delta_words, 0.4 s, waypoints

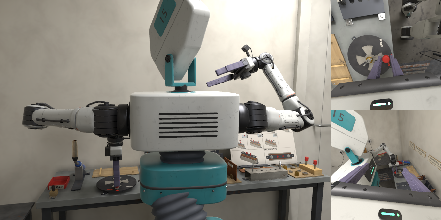R 211 -15 1072, -92 31 -22, -10 36 93, 128. L -215 438 1038, 0 100 0, 20 0 -98, 30. Base. Camera 485, 0 11 99, 100 0 0

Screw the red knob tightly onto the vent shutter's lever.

R right 0 L left 7 away 3 tipaway 0 B500500500
